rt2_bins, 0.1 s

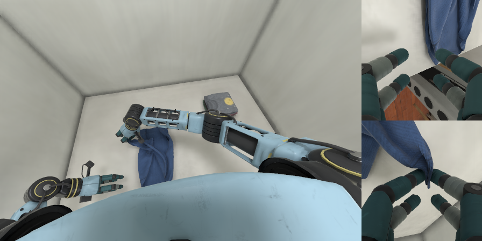R 411 215 889, 6 47 -88, -56 75 36, 0, tips 19 -1 131, 19 15 131, -19 20 131, -19 -9 131. L 195 256 890, 0 -61 -79, 1 -79 61, 30, tips 19 23 131, 19 -23 131, -19 -24 131, -19 24 131. Base. Camera 117 -10 1480, 49 -10 -87, -19 -98 0

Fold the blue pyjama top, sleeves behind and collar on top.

0 128 128 128 128 128 128 255 128 128 128 128 128 128 128 128 128 128 128 128 128 129 128 128 128 128 186 128 128 128 128 128 128 128 128 128 128 128 128 128 128 128
